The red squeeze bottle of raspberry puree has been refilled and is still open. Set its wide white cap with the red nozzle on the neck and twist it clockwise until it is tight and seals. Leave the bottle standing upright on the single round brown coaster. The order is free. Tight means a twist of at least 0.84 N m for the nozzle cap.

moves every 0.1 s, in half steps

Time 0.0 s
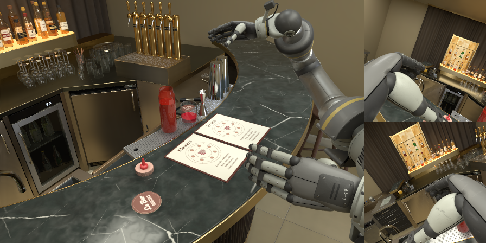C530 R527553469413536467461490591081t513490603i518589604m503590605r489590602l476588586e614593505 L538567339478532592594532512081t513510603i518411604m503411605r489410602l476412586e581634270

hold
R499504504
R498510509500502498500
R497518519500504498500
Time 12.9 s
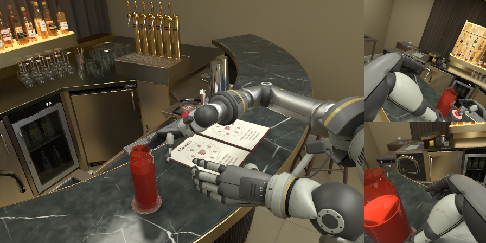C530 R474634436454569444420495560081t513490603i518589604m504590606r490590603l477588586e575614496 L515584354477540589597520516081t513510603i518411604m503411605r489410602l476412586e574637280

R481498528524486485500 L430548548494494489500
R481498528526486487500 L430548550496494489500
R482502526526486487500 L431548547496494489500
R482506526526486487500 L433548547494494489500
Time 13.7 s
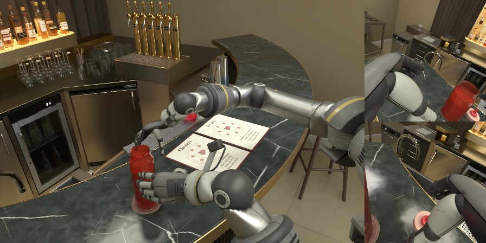C530 R467639448481593470408494539081t513490603i518589604m504590606r490590603l477588586e566613491 L485606376479550584598505522081t513510603i518411604m503411605r489410602l476412586e562636299

R482518524526486487500 L442548551497494492500e480454514
R484516523528486487500 L451550552497496494500e481472530
R484518523528486487500 L460550550497496494500
R484518523524488487500 L468546549
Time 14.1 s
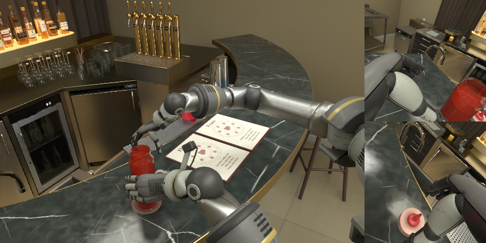C530 R463643454493599488404497528081t513490603i518589604m504590606r490590603l477588586e561612486 L475617387479553582597501525081t513510603i518411604m503411605r489410602l476412586e558629306

R485516519520490488500 L479538542500498498500
R488512514517492491500 L488530535
R494508509511494496500 L492520524
R497504507508496497500 L497512515
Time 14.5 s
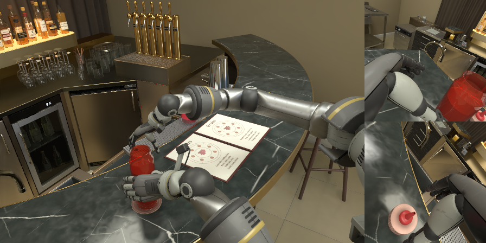C530 R461645457500600499403500523081t513490603i518589604m504590606r490590603l477588586e557612483 L472622394479553582597500525081t513510603i518411604m503411605r489410602l476412586e557631313

L499506508
hold
L500500498
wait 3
R498502500
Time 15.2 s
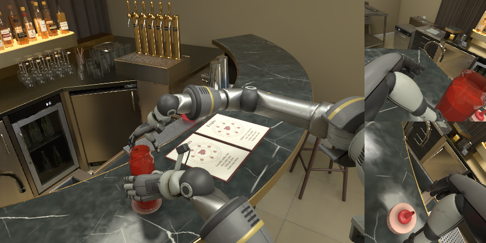C530 R461645458500600500403500522081t513490603i518589604m504590606r490590603l477588586e557612483 L472623394479553582597500525081t513510603i518411604m503411605r489410602l476412586e557631313

hold
hold
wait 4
R498506500 L499504506
R496514501 L497510515
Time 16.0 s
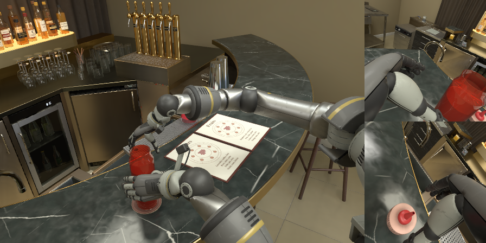C530 R461646458500600500403500522081t513490603i518589604m504590606r490590603l477588586e557612482 L472623395479553582597500525081t513510603i518411604m503411605r489410602l476412586e557631314

R492526503e495500497 L493520530
R491536506 L490526543500502500500
R489546504 L487534553e495492538
R491554504502498502500 L486538557e492478536
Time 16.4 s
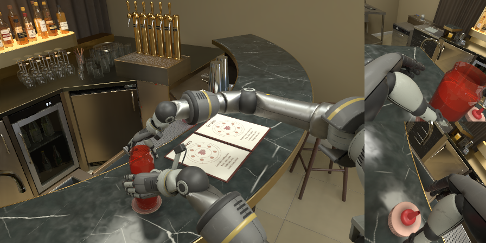C530 R459653458500600500403500522081t513490603i518589604m504590606r490590603l477588586e556614482 L470629403479553582597500524081t513510603i518411604m503411605r489410602l476412586e556631320

R494554501 L486536557e491472538
R496550501500500500500 L487536553500500498500e491470540
R498540502 L490530545e495476538
R500530502 L492522534e496482533
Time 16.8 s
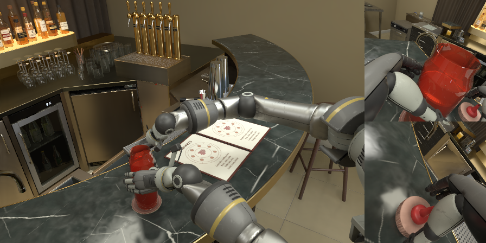C530 R458664459500600500402500522081t513490603i518589604m504590606r490590603l477588586e556617481 L467637415480554582597500524081t513510603i518411604m503411605r489410602l476412586e554625329

R500518500 L496514523e498486523
R500510498 L496508513e499490514
Le499494506
hold
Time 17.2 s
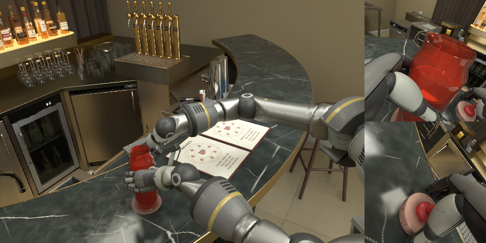C530 R458667459500600500402500522081t513490603i518589604m504590606r490590603l477588586e556618480 L466639418480554582597500524081t513510603i518411604m503411605r489410602l476412586e554623333

L500500500
hold
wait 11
Rt500508502i500498501m500498500r500498500l500498501 Lt500498501i500502501m500502500r500503500l500502501
Rt500510501i500495501m500495499r500495500l500497502 Lt500496501i500505501m500505500r500505500l500503502
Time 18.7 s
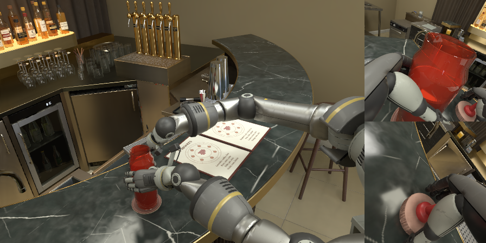C530 R458667459500600500402500522081t513490603i518589604m504590606r490590603l477588586e556618480 L466639418480554582597500524081t513510603i518411604m503411605r489410602l476412586e554623333

Rt500509501m500495500l500496502 Lt500496501m500505500r500505500
Rt500506500i500495500m500495500r500497499l500496502 Lt500495500i500505500m500505500r500505500
Rt500506500i500495500m500495500r500497499 Lt500494500i500505500m500505500r500505500l500503502
Rt500506500i500495500m500495500r500496500l500499501 Lt500495500i500505500m500505500r500505500l500504502
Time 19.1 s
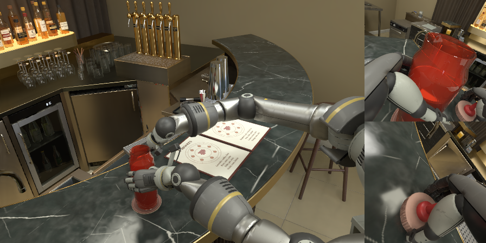C530 R458667459500600500402500522068t513502604i518581605m504583605r490584602l477582589e556618480 L466639418480554582597500524073t513503604i518419605m503417605r490418602l476416588e554623333

Rt500506500i500495500m500495500r500495500l500498501 Lt500494500i500505500m500505500r500505500
Rt500501500i500495500m500495500r500494500l500497501 Lt500499500i500501500m500505500r500505500l500503501
Rt500506500i500497500m500499500r500493500l500495502 Lt500498500i500501500m500501500r500505500l500503501
Rt500515500i500495501m500498500 Lt500490501i500505501m500502500r500501500l500505502
